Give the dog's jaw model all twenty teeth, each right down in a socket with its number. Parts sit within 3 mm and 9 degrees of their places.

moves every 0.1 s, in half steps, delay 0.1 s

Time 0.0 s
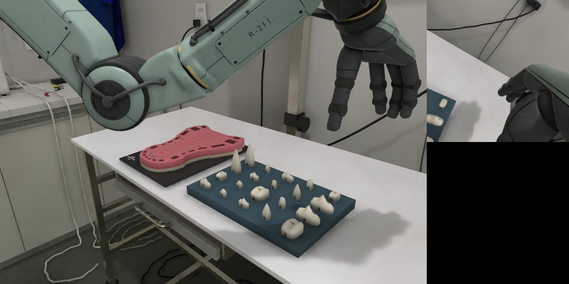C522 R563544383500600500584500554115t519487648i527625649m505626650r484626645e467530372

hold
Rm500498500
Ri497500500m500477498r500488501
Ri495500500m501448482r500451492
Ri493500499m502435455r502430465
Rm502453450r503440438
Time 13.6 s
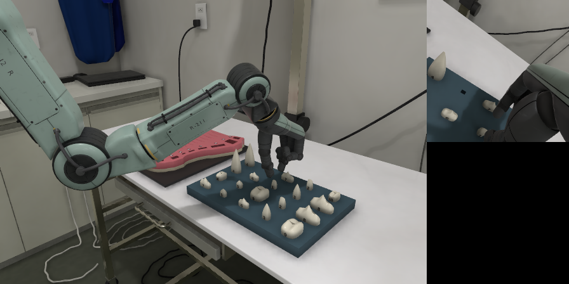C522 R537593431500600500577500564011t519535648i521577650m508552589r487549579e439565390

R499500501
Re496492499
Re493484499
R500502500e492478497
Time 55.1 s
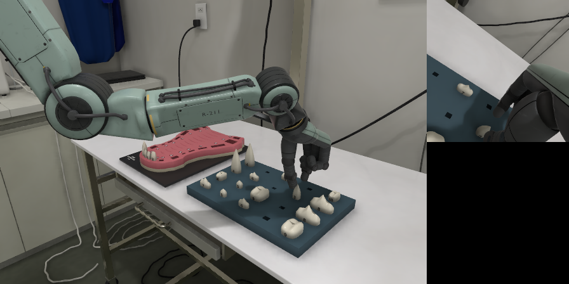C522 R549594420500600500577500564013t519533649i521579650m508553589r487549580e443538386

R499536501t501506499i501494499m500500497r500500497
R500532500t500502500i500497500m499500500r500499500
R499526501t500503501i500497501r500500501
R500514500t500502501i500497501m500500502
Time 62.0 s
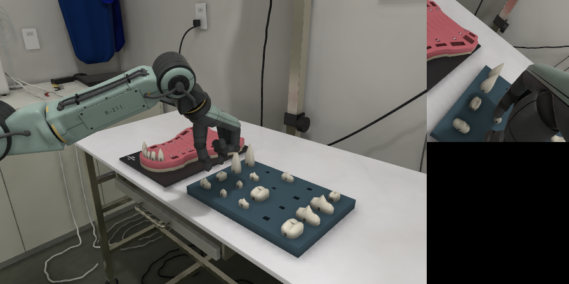C522 R501587427499600501572500570011t519535648i521578650m508552590r487548579e401548382

R510532490
R501518499
hold
hold
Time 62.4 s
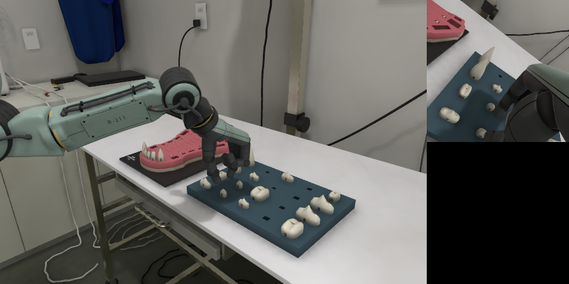C522 R505593424500600500576500564011t519535648i521578650m508552590r487548579e402548382

R500512500
R500524497t500501500
R500534497t500503500i500497500
R500536500m500500499r500500499
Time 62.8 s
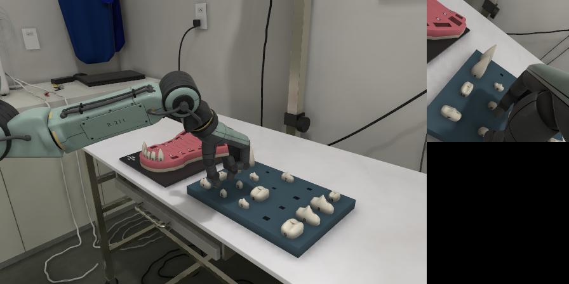C522 R505596423500600500576500565011t519535648i521578650m508552590r487548579e401548382

R500532500t500500501i500500501m499500500r500500501
R500524500t500502500i500498500
R500514500t500504500i501495500m500500501r500500501
Rt500506500
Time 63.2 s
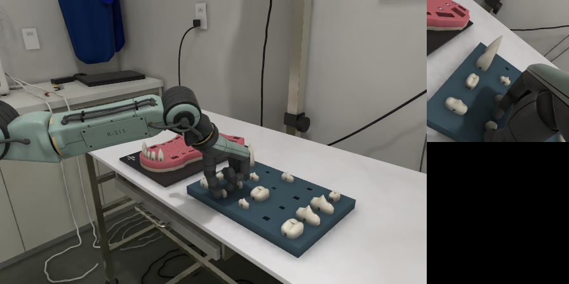C522 R505603423500600500576500565009t519537649i521576650m508552589r487548580e401548382

Ri501495500
Rt500505500i500495500
Rt500505500i500495500
Rt500502499i500498499
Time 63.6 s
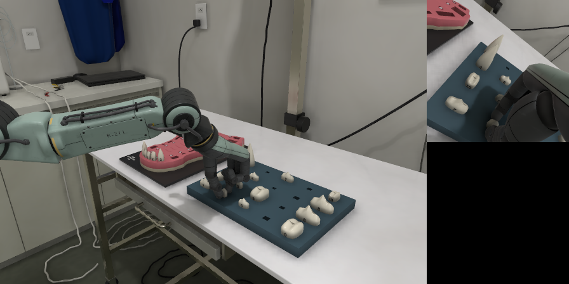C522 R505603423501600500576499565000t519542649i521570651m508552590r487548580e401548382

R500500500t501506498i501495498m500500498r500500498
R500484500499502501500t501507497i501494497m500499496r500500496
R500462500t501507498
R499436501500498500500m500500496r500500496
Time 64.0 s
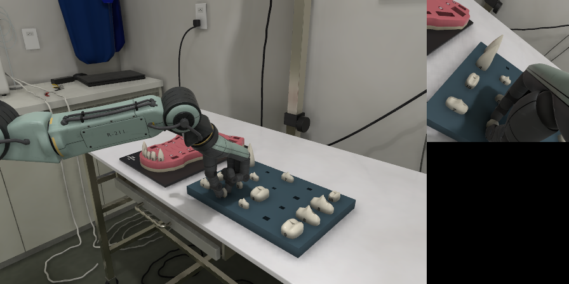C522 R505602423500600500577500564000t520543649i522569650m508552588r487548578e401548382

R494420508500494500500m500500496r500500497
R483424528500484500500m500500496r500500497
R468440551500470503500m500500496r500500497
R455460572500456503500
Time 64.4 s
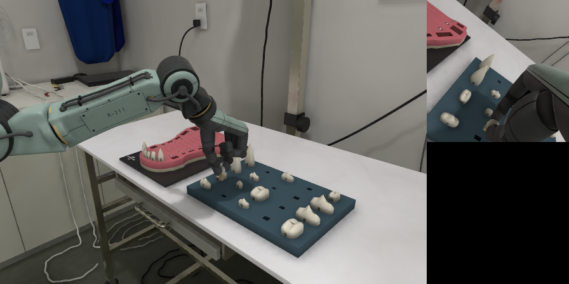C522 R503586426501600500573500568000t520543649i522569650m508552583r487548574e402548382

R445476587500448500500m500500497r500501497
R441488594501444501500
R441496594501444501500m500501498r500501498
R441500594501444501500t500507498r500502499
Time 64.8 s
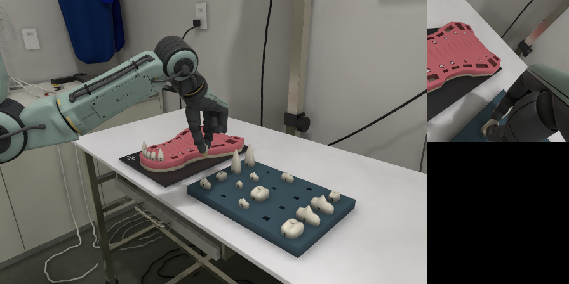C522 R492580443501600499544500590000t520543649i522569650m508552580r487549570e406547384

R440500593501444501500
R441500591503444503500
R440500593503444503500
R441500594501444501500
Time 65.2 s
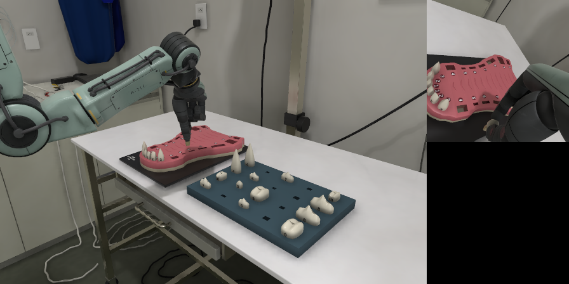C522 R479580463501600499503501600000t519543648i522569650m508553578r487551569e413547389

R441500594501444501500
R441500594501446501500
R441502591501446501500
R447512580501452501500
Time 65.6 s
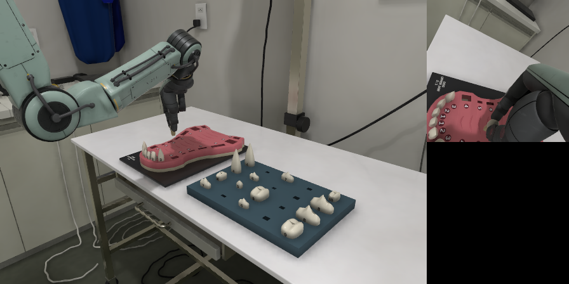C522 R466580484501600499463501593000t519543648i522569650m508553578r487551569e421544401

R457520565503462503500
R474530539503476503500
R490532518501488501500
R497520506
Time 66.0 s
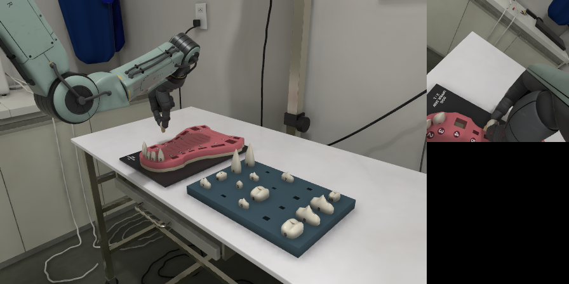C522 R457584498500600499438501578000t519543648i522569650m508553578r487551569e426540412

hold
R500500500
hold
R500502500
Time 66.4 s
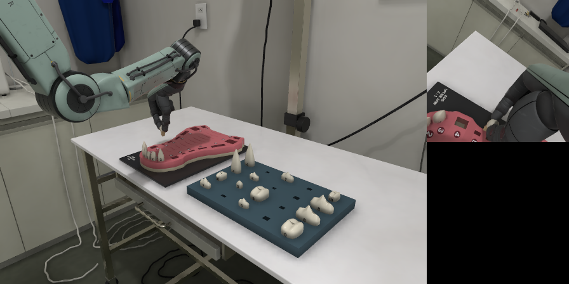C522 R456587498500600500436500577000t519543648i522569650m508553578r487551569e426540412

R499512499501504501500
R497524500504508504500
R497532500506508506500
R499534499506504503500
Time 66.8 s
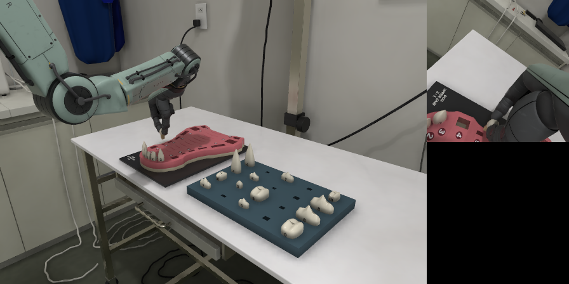C522 R456591498498600502439497579000t519543648i522569650m508553578r487551569e425540411

R500530497504502501500
R501522499
R500518500t502506499i501494499m500501499
R500516500t502505499i501495499m500500499
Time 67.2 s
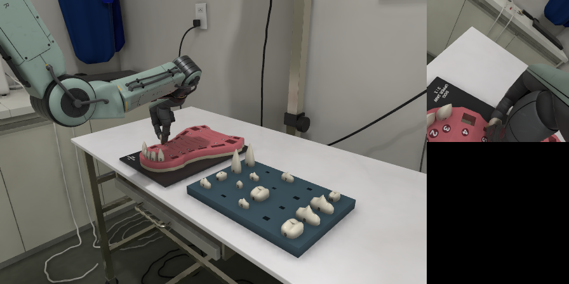C522 R456596498496600504441495580000t519543648i522569650m508553578r487551569e425541409

R500510500t500502500i500498500m500499500
R500504500t499498500i500502500m500499501
Rt499497500i499503500m500500501
hold
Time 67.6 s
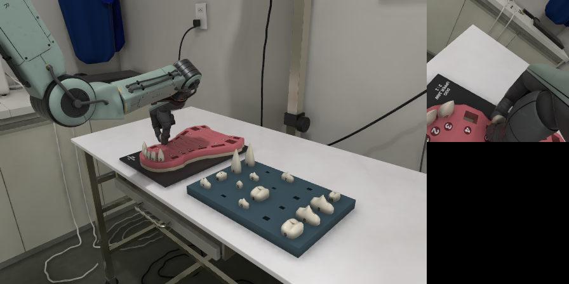C522 R456598498496600504441495580000t519544648i522569650m508553578r487551569e425541409

Rt500497500i500503500
Rt500496500i500504500
Rt500495500
hold
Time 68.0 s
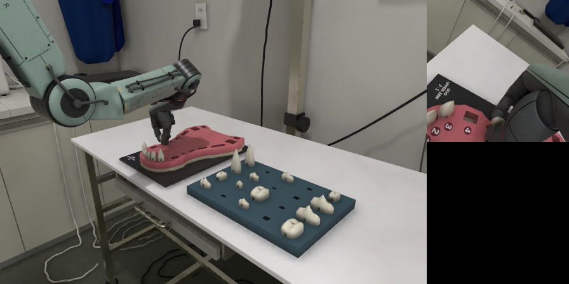C522 R456598498497600504441495580003t519540648i522572650m508553579r487551569e425541409

Rt500497500
Rt500498500
hold
hold
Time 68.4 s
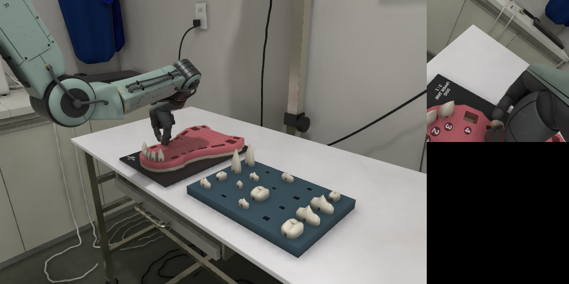C522 R456598498497600504441495580007t519537648i522574650m508553579r487551569e425541409

hold
R500498500499498499500t500500501
R499494501497496497500
R499490504497496497500m500500502r500499503
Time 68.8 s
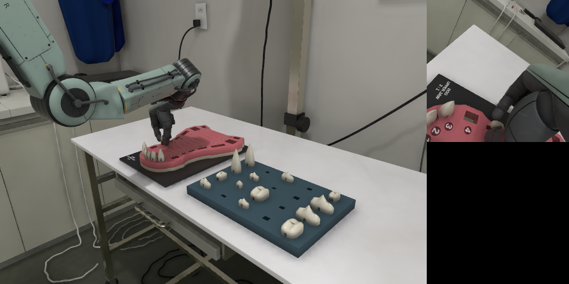C522 R456598498497600503440496580008t518536649i522574650m508553579r487551569e425541409

R497488503497494497500i499501500m500498504r500498506
R497486503496494496500t501500500m500497505r500498507
R499486501m500498505r500499506
R500490500499498499500i500501501m500500503r500499504
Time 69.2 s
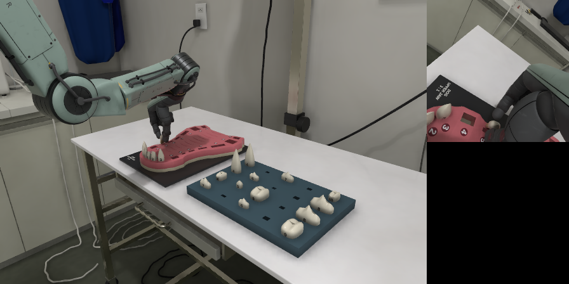C522 R455595499500600500437500577007t519537649i521575650m508550584r487549577e425540411

Rm500500503r500500503
hold
Rt500503500i500497500m499502504
Rt500506500i500494500
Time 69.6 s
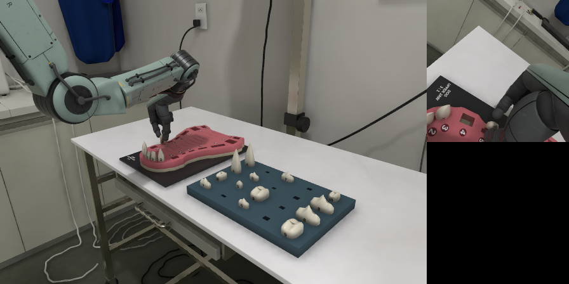C522 R456594499500600500436500577007t519537649i521576651m508551587r487549579e425540411

Ri501493500
Rt500506500i501493500
Rt500503500i501494500
Rt501504498i501494498m500500499r500500499
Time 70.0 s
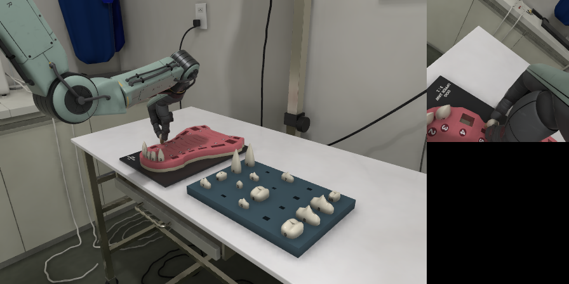C522 R456594499500600500436500577000t519542649i521570651m507552589r487549580e425540411

Rt501507497i501492496m501500496r500500496
Ri501493497
Rt501510498i501492498m500500496r500500496
Rm500500496r500500497
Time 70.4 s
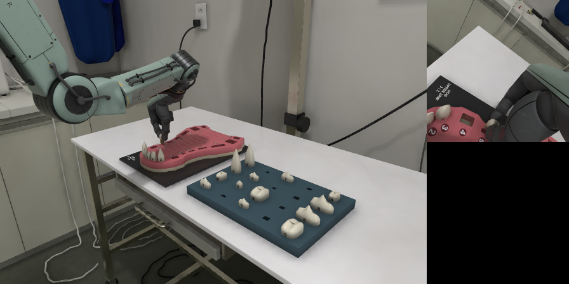C522 R456594499500600500436500577000t520543648i521569651m508553585r487549575e425540411

Rt501508498m500500496r500500497
Ri502490497m500500496r500500497
Rm500500496r500501497
hold
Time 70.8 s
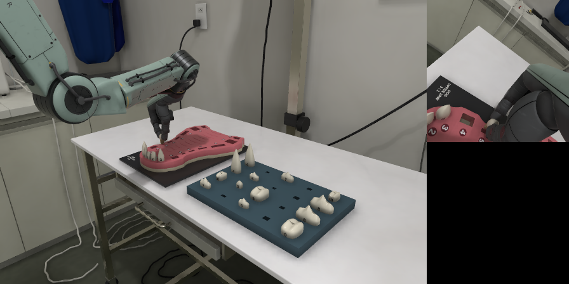C522 R456594499500600500436500577000t519543649i522569651m508553580r487549572e425540411

hold
R500496500m500501499r500501498
R500492500
R500488500
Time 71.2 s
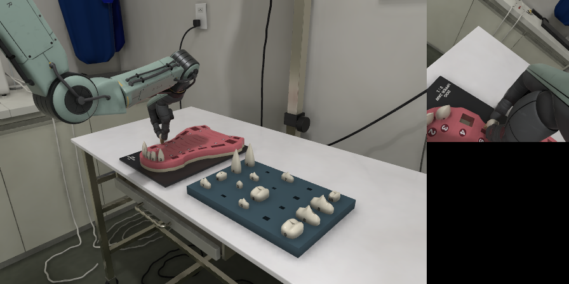C522 R455594499500600500436500577000t519543649i522569651m508553578r487550570e425540411

R500488497
R501492496
R501498496499500501500
hold
